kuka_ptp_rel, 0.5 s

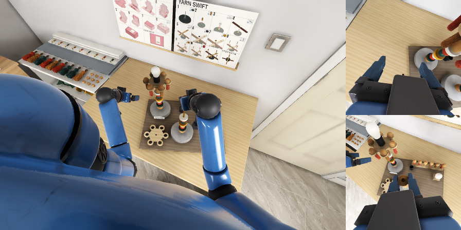R joints -42 20 121 0 -95 0, 485 151 360, 53 47 -71, 67 -74 0, 26. L joints 44 3 115 20 -83 -29, 476 487 213, 63 13 -77, 19 -98 0, 94. Torso joints 743. Base. Camera 93 30 874, 48 23 -85, 43 -90 0

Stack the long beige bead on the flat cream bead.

R: PTP_REL {A1 -0.03, A2 -6.26, A3 -4.50, A4 -0.02, A5 10.75, A6 0.08}
R: GRIP(0.1)
L: PTP_REL {A1 0.01, A2 0.02, A3 -0.05, A4 0.01, A5 0.02, A6 -0.01}
